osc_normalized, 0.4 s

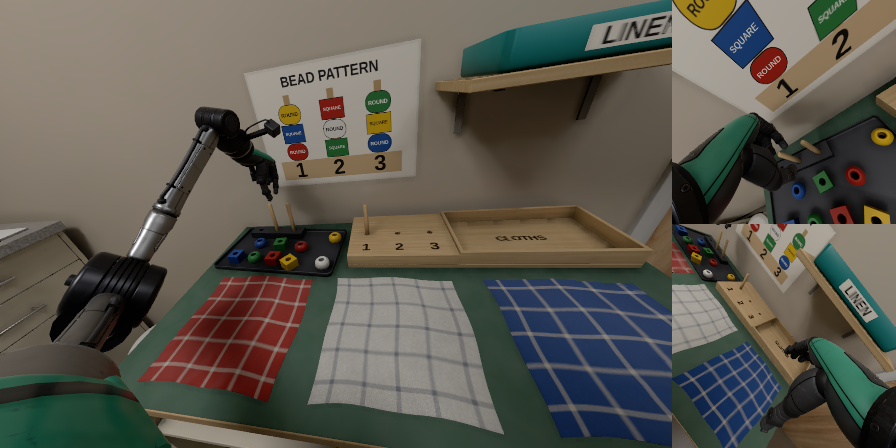R 515 -189 265, 9 0 -100, 74 67 7, 96, tips 15 -12 123, 21 106 124, 4 106 125, -13 107 122, -28 104 102. L 593 523 168, -1 0 -100, -92 -39 1, 15, tips 15 -25 124, 15 -67 125, 6 -43 74, -10 -40 66, -21 -39 59. Base. Head 32 17. Camera 200 49 380, 71 50 -50, 50 -85 -14

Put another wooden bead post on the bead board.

[0.000, 0.000, 0.000, 0.000, 0.000, 0.000, -1.00, 0.000, 0.000, 0.000, 0.000, 0.000, 0.000, 0.000, 0.000, 0.000, 0.000, 0.000, 0.000, 0.000, 0.000, 0.000, 0.050, 0.212, -0.090, 0.008, 0.001, 0.063, 0.66, 0.000, 0.000, 0.000, 0.000, 0.000, 0.000, 0.000, 0.000, 0.000, 0.000, 0.000, 0.000, 0.000, 0.000, 0.000, 0.000, 0.000, 0.000, 0.000, 0.000]
